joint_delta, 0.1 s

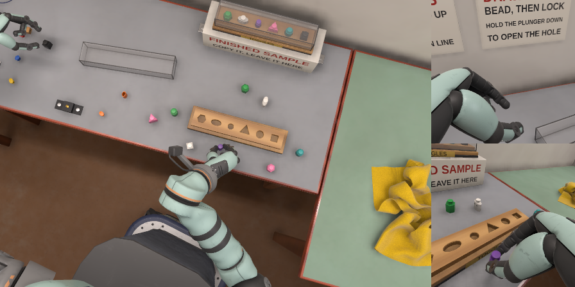R joints 34 0 -44 110 24 -139 157, 463 0 49, 41 30 -86, 59 -80 0, 2, tips 13 28 105, 13 48 106, 5 37 57. L joints -4 105 -18 97 12 18 125, 493 472 140, 32 -61 -72, -93 -33 -13, 13, tips 13 -21 104, 13 -57 105, 5 -37 61. Torso joints 214. Base. Camera 332 -52 1070, 13 7 -99, 45 -90 0

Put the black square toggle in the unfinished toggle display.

R504499508509507496486498t500508498i501493498m500500500 L637477369472363526589503t500502500i500496500m500500502 B500500500
